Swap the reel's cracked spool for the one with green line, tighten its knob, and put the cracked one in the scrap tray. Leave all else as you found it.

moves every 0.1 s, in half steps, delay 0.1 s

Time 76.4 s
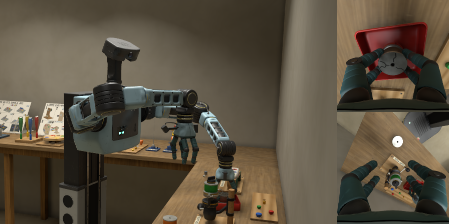C506 R515581590500600500457500590059t519462631i519538631m481539631r481462631e453525545 L566641661500600500599500484034t518525630i519475630m481475631r481525631e539554725

Lt500494498i501510497m501510497r501490497
L498500501500496500500t500501500i500499500m500499500r500501500
Lt500502500i500498500m500498500r500502500
L498498501500494500500t500504500i500496500m500496500r500504500
L497496500500494500500t500510500i500490500m500490500r500510500
L497494500500492500500t500511500i500489500m500489500r500511500
L497472500t500507500i500492500m500492500r500508500
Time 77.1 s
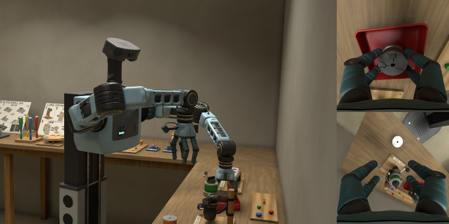C506 R516581590500600500457500590059t519462631i519538631m481539631r481462631e453525545 L566641661500600500599500487048t519532630i519468631m481468631r481532631e539554725

L497442500t500503500i500497500m500497500r500503500e498472511
Re500494503 L492404503t500500501
L483374507
L469364515
L453370524
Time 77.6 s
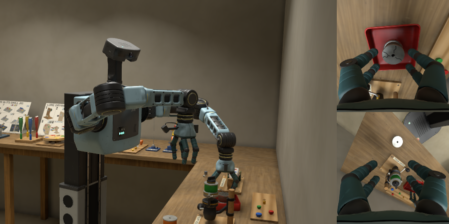C506 R516581590500600500457500590059t519462631i519538631m481539631r481462631e453525545 L565627662500600500599500489058t519537631i519463631m481463631r481537631e537547731

L444390528
L442412529
L453440524
L470464514
R497500500
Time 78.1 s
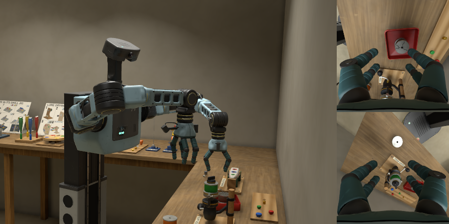C506 R515581590500600500457500590059t519462631i519538631m481539631r481462631e453524546 L556608667501600500599499489058t519537631i519463631m481463631r481537631e532543739

L494494502
L496498501
L496498501502500499500
hold
hold
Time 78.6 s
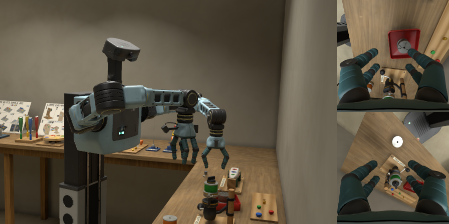C506 R516582590500600500457500590059t519462631i519538631m481539631r481462631e453524545 L555607667500600500599500489058t519537631i519463631m481463631r481537631e532542740

hold
hold
hold
hold
hold
